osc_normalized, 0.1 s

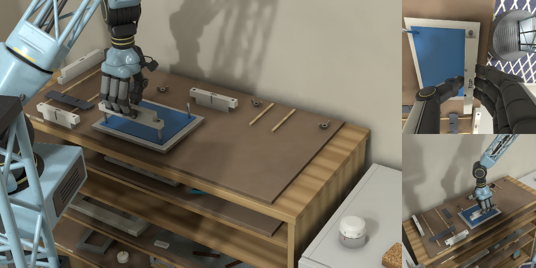R 590 -50 111, -5 2 -100, -94 34 6, 14, tips 0 -20 175, 30 18 178, 0 18 178, -30 18 177. Camera -851 -687 1010, 80 25 -54, 25 -97 -6

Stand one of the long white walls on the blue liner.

[0.001, 0.003, -0.022, 0.000, 0.000, 0.000, 1.00, 0.000, 0.000, 0.000, 0.000, 0.000, 0.000, 0.000, 0.000, 0.000, 0.000, 0.000, 0.000]
